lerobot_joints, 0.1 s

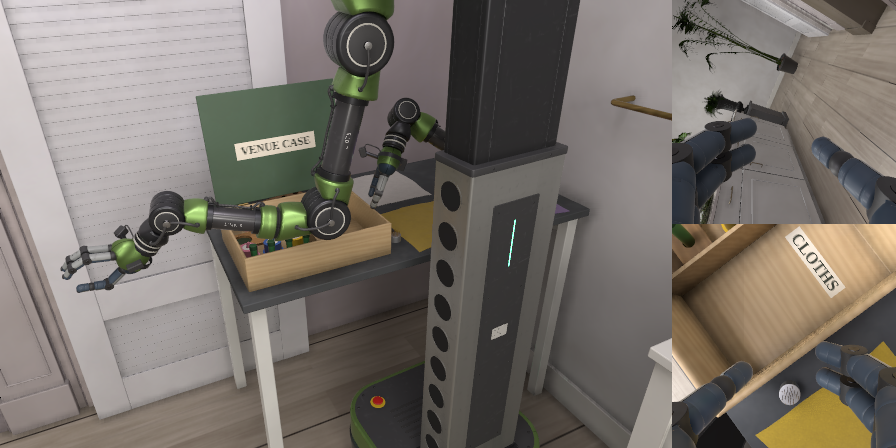R joints -50 -11 133 43 -103 95, 239 91 133, 18 27 -95, 83 -56 0, 50, tips 0 -34 145, 12 33 147, -12 33 147. L joints 79 7 98 6 -65 19, 192 843 145, 3 98 -21, 31 -21 -93, 44, tips 0 31 146, 12 -30 147, -12 -30 146. Torso joints 629. Base. Camera -848 729 715, 80 -38 -46, -45 -89 -4
{"right_j1.pos": -50.1, "right_j2.pos": -11.2, "right_j3.pos": 133.0, "right_j4.pos": 43.2, "right_j5.pos": -103.1, "right_j6.pos": 94.8, "right_grip.pos": 39, "right_thumb_x.pos": 0.0, "right_thumb_y.pos": -33.8, "right_thumb_z.pos": 145.3, "right_index_x.pos": 11.5, "right_index_y.pos": 33.1, "right_index_z.pos": 146.9, "right_middle_x.pos": -11.5, "right_middle_y.pos": 32.9, "right_middle_z.pos": 146.6, "left_j1.pos": 78.6, "left_j2.pos": 7.5, "left_j3.pos": 98.1, "left_j4.pos": 5.7, "left_j5.pos": -65.5, "left_j6.pos": 19.4, "left_grip.pos": 35, "left_thumb_x.pos": 0.0, "left_thumb_y.pos": 31.0, "left_thumb_z.pos": 145.5, "left_index_x.pos": 11.5, "left_index_y.pos": -29.8, "left_index_z.pos": 146.5, "left_middle_x.pos": -11.5, "left_middle_y.pos": -29.8, "left_middle_z.pos": 146.5, "t1.pos": 628.8, "forward.pos": 0.0, "left.pos": 0.0, "turn_left.pos": 0.0}

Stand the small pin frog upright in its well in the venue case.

{"right_j1.pos": -46.7, "right_j2.pos": -18.9, "right_j3.pos": 136.7, "right_j4.pos": 44.1, "right_j5.pos": -105.7, "right_j6.pos": 90.9, "right_grip.pos": 39, "right_thumb_x.pos": 0.0, "right_thumb_y.pos": -34.6, "right_thumb_z.pos": 146.1, "right_index_x.pos": 11.5, "right_index_y.pos": 32.8, "right_index_z.pos": 146.9, "right_middle_x.pos": -11.5, "right_middle_y.pos": 32.6, "right_middle_z.pos": 146.6, "left_j1.pos": 78.6, "left_j2.pos": 7.5, "left_j3.pos": 98.1, "left_j4.pos": 5.7, "left_j5.pos": -65.5, "left_j6.pos": 19.4, "left_grip.pos": 35, "left_thumb_x.pos": 0.0, "left_thumb_y.pos": 30.9, "left_thumb_z.pos": 145.5, "left_index_x.pos": 11.5, "left_index_y.pos": -30.7, "left_index_z.pos": 146.9, "left_middle_x.pos": -11.5, "left_middle_y.pos": -30.7, "left_middle_z.pos": 146.9, "t1.pos": 628.8, "forward.pos": 0.0, "left.pos": 0.1, "turn_left.pos": 0.0}
